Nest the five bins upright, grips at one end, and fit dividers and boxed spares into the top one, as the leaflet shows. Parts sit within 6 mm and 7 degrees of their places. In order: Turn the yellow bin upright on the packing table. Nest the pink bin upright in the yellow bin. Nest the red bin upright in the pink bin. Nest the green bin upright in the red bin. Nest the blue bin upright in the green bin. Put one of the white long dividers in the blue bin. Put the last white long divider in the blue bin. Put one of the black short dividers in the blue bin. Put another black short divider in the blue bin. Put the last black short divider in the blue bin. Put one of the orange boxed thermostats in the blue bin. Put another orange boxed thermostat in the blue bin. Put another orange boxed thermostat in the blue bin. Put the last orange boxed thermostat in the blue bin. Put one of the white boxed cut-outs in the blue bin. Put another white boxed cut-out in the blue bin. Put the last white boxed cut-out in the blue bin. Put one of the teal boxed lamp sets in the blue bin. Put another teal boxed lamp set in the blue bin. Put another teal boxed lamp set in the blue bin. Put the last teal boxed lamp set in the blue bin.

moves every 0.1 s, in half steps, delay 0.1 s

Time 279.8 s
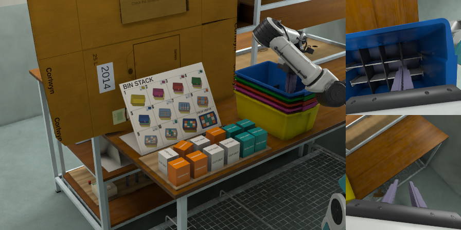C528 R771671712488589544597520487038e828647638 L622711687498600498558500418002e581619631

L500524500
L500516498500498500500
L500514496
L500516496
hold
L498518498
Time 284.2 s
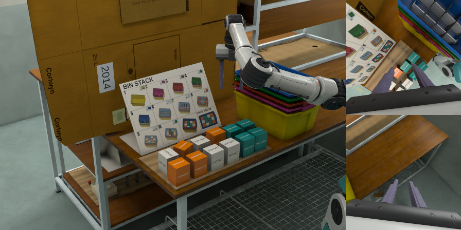C528 R771671713488589544597520487038e828647638 L553686661500600501600500491065e567638589

L392530409500440502500
L397552415498440502500
L405572420498442502500
L412582425498444502500
L417586432500448502500
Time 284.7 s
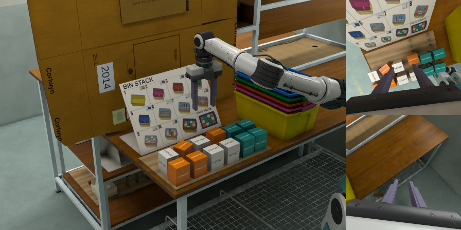C528 R771671712488589544597520487038e828647638 L525697637501600501589499546065e572637578

L428580441500454502500
L441568451498460502500
L454548464498470502500
L469532476500480502500
L481518488500488502500
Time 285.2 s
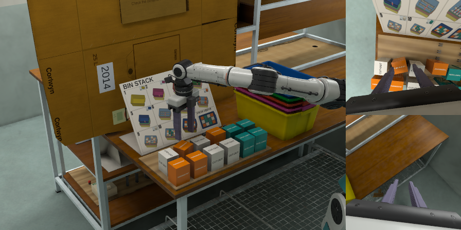C528 R771671712488589544597520487038e828647638 L507717621501600500563499578065e568643580

L493506495
hold
hold
L500502500
L502516498
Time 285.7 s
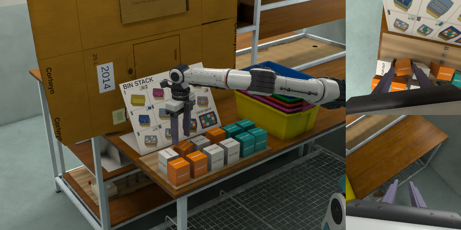C528 R772671712488589544597520487038e828647638 L504719620500600500559500581065e568644580

L502528496500500502500
L502530498
L500526500500500500495
L500516500
L500504500
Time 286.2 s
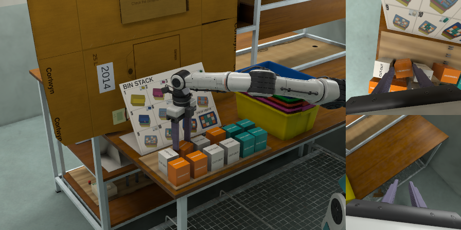C528 R772671712488589544597520487038e828647638 L505725619500600500559500581065e568645580

hold
L500498500500500500495
hold
L500496500500500500495
L500478500
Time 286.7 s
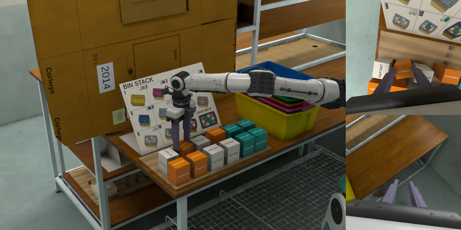C528 R771671712488589544597520487038e828647638 L505726619500600500559500581060e568645580

L500454500
L500426500500500500505
L502404500500502500500e508480501
L511390507500514500500e510476501
L520386516500530502500
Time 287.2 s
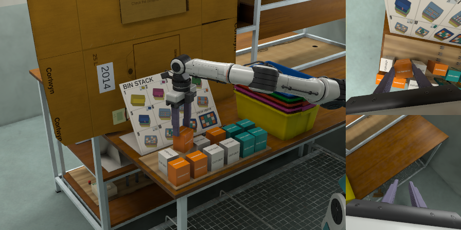C528 R771671712488589544597520487038e828647638 L505707619499600500561500579060e569641580

L531380526500548504500
L542376533500560502500
L553380542500564502500
L564394554500562502500e528446519
L584434570500554502500e531452508
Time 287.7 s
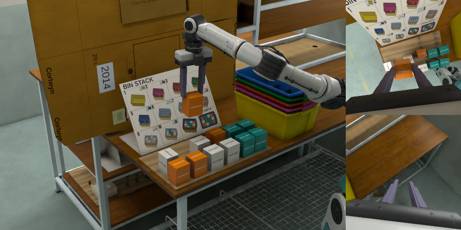C528 R771671712488589544597520486038e828647638 L517673629496600501592503539060e574630582

L603474585502546502500
L610496589502540502500
L610500591502538500500
L612502594502538498500
L614502594502536500500
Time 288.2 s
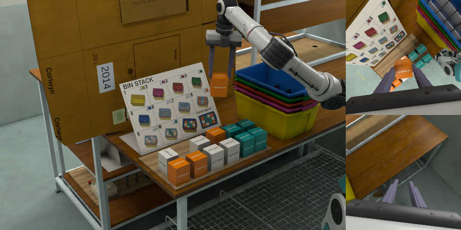C528 R771671712488589544597520487038e828647638 L545667652493600502600507497060e579622584

L614504594502536500500
L612502594502538500500
L612502592502538500500
L612502592502536498500e513474574
L612500594502536498500e506486585
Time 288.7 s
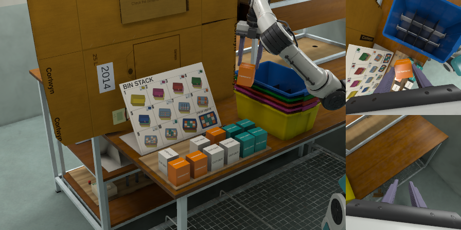C528 R771671712488589544597520486038e828647638 L577668678492600504592509461060e581614599

L612500596502538500500e509492594
L612502596502538500500e512502602
L612502594502536500500e516510607
L610500591502536498500e524516607
L600504588502534498500e532518602
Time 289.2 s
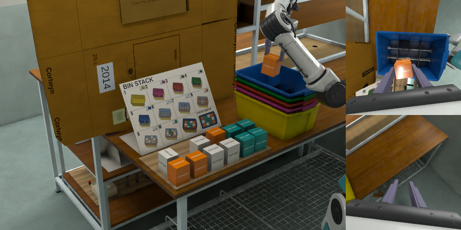C528 R771671712488589544597520486038e828647638 L608668703492599506572510431060e586612626

L560522586502524500500e526528588
L517540580504514500500e512540574
L483554573502506498500e502542555
L464556564e501534540
L466546548e499526526
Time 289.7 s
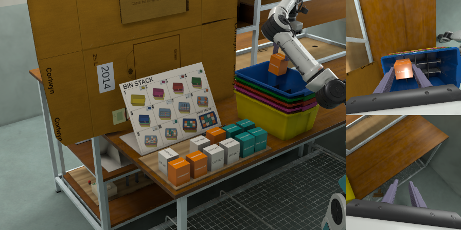C528 R771671712488589544597520487038e828647638 L617677724494600507558509419060e592620650

L474530533
L486514518
L495504505
hold
hold
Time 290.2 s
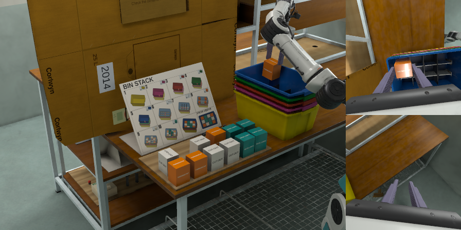C528 R771671712488589544597520487038e828647638 L613683731493599508559510420060e593624654

L498504500
L498512502
L498526504
L498534504
L500530502
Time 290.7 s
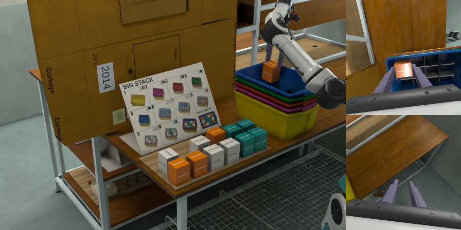C528 R771671712488589544597520487038e828647638 L612687731493599508559510420060e592625655

L500522502
L500516498
L502512496
L505512495
L502518496496500498500
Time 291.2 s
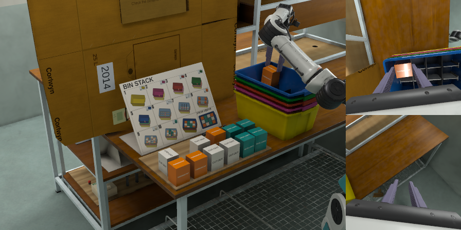C528 R772671712488589544597520487038e828647638 L612692731492599509559512420060e591627655

L496528500491498495500
L492540503487498490500
L489550505487500490500
L488560503489500493500
L496540502495500495500
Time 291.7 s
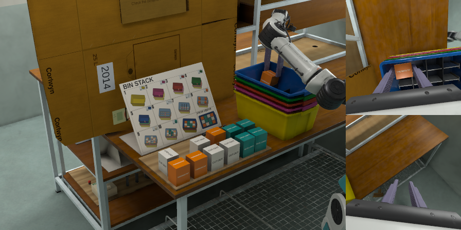C528 R771672713488589544597520487038e828647638 L612700732498600501559502420060e591630658

L498522498
L498512498
L498512498
hold
hold
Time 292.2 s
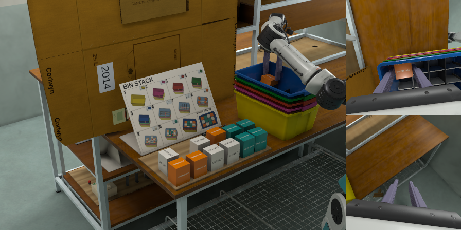C528 R772671712488589544597520487038e828647638 L611704732500600501559501420060e591633659

L498488498498500502500
L498464498e506492501
L498442498e510486499
L500438498
L500440498502500502500
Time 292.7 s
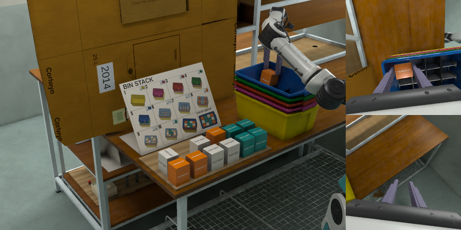C528 R772671712488589544597520487038e828647638 L611695732499600500560500420060e592631659

L502442498505500505500
L505452495511500507500
L507466493515502508500
L502482496
hold
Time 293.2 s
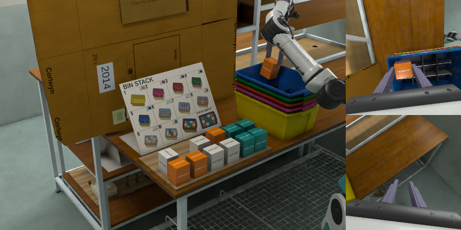C528 R772671712488589544597520487038e828647638 L612682730494599509559511420060e593624654

hold
hold
L498504500514498486500
L496512500523498473500
L496522500517500478500
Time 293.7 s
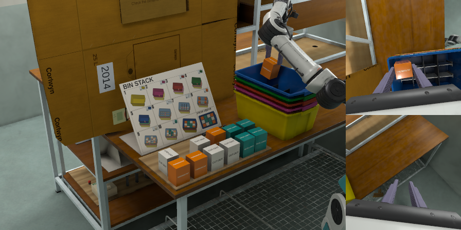C528 R772672713488589544597520487038e828647638 L612683731501599515560512421060e589625651

L498532504505500491500e475524491
L501532506e489518505
L502522502
L500514496
L501512494
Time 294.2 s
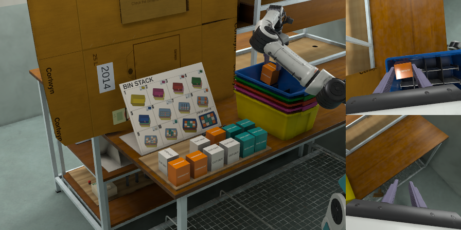C528 R772671713488589544597520487038e828647638 L612690731508598520561511421060e581630647

L502512496
L502512498498500500500
L498520502495500495500
L493528507491500493500
L491540509491500493500
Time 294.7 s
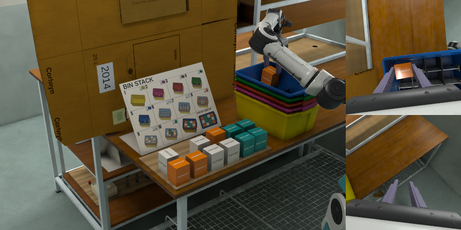C528 R772671712488589544597520487038e828647638 L611695731510598517561507421060e581631647

L495542507493500495500
L498534504
L502524502500500500500
L502514502
hold
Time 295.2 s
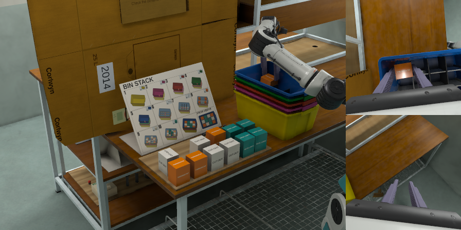C528 R771671712488589544597520487038e828647638 L611703732513598511561501421060e582635652

hold
L500500500500500500500
hold
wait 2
L500500500500500500510
L500500502500500500505
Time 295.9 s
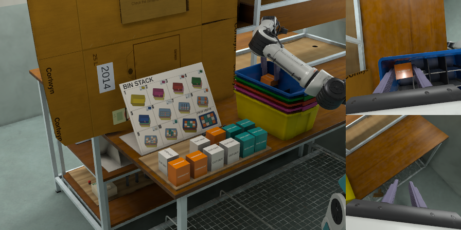C528 R771671712488589544597520487038e828647638 L611703732513598511561501421060e582635652

hold
hold
L500500500
hold
L500494498
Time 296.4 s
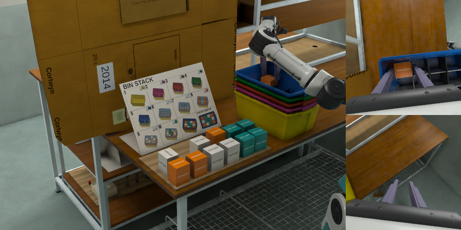C528 R771671712488589544597520487038e828647638 L611703732513598511561501421065e582635652

L502478498500500498500
L507458491
L521436472
L520428448500496500504
L489444418498484500500
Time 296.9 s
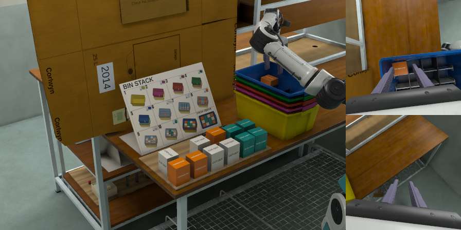C528 R771671713488589544597520487038e828647638 L614692728514598512562501421065e582631649

L454466396494474499500e445508415
L428486389492468499500e438532406
L414500387490466499500e441550404
L411504387490464499500
L411504387490464499500
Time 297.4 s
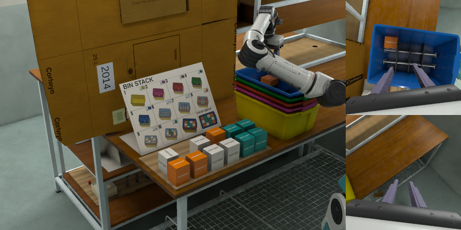C528 R771671712488589544597520487038e828647638 L598686699511599511581497441069e568636625

L411504387490464501500
L421504402490468501500
L451504440492480501500
L477502471496490502500
L488500484496494504500e500500486
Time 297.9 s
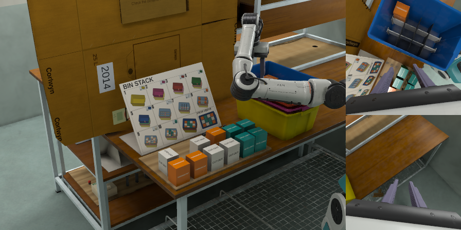C528 R771671712488589544597520487038e828647638 L579686676510599509593494464069e559659608

L488500484496496502500e502486482
L486500482498496500500e502490482
L486502482498494500500e502492482
L486500484498494502500e502490480
L488500484500496502500e502494480
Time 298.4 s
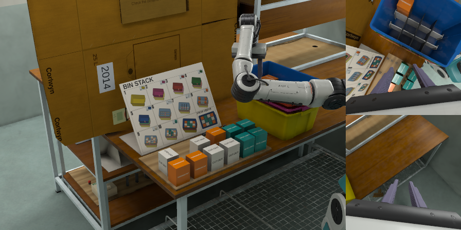C528 R771671712488589544597520487038e828647638 L575686671509599507595494469069e560658603

L488502482500496500500
L488502482498494500500
L488500484498494500500
L488500484498496500500e508476469
L486500482500496500500e510474467
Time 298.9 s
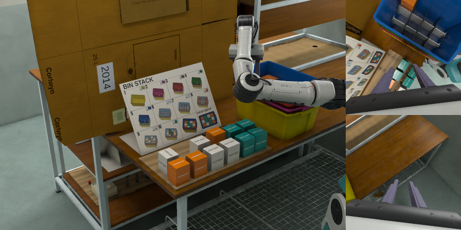C528 R771671712488589544597520487038e828647638 L572686667508599507596494474069e561656597

L475500469498490502500e517464454
L447502433496478502500e536448418
L425504405496468502500e561426394
L414506391496464502500e566438403
L412516389494464501500
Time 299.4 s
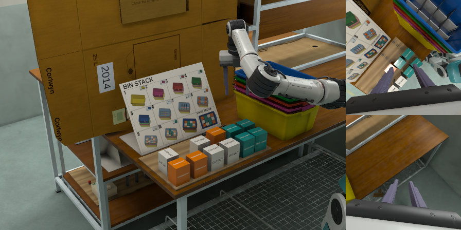C528 R771671712488589544597520487038e828647638 L558687649506600506600494494069e569643578

L414536395496462502500
L417554398494462503500
L423566402494464503500
L426576409496464504500e514526467
L428580411495464505500e507530475
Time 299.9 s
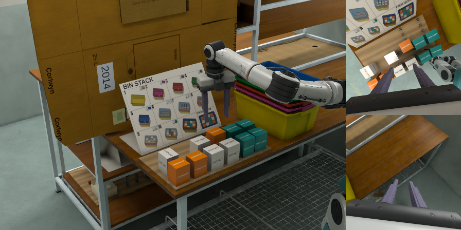C528 R772671712488589544597520487038e828647638 L536700621504600504595495529069e580641562

L431576417493466505500e504522484
L442564429494472503500
L454552444496478504500
L466538464498484504500
L478522477498490502500
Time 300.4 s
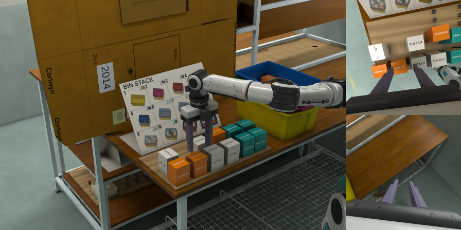C528 R771671712488589544597520487038e828647638 L520718601502600501584498554069e581647558

L491510491
L498502500
hold
hold
L498510500500500502500
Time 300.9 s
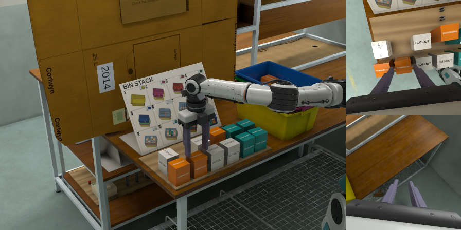C528 R772671712488589544597520487038e828647638 L518720599501600500582499557069e580648558

L498522498500498504500
L500524498
L500522500500500500495
hold
L500504500
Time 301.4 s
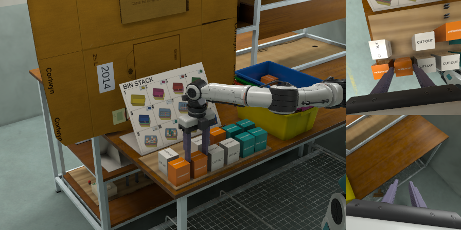C528 R771671712488589544597520487038e828647638 L518726598500600500582500557069e580649558

hold
L500500500500500500495
hold
L500500500500500500495
hold
L500496500500500500495
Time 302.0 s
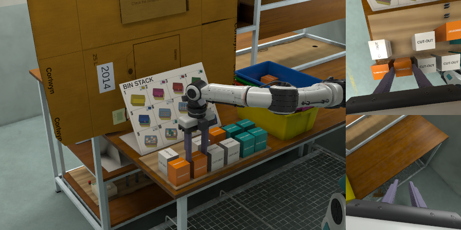C528 R771671712488589544597520487038e828647638 L518726598500600500582500557060e580649558

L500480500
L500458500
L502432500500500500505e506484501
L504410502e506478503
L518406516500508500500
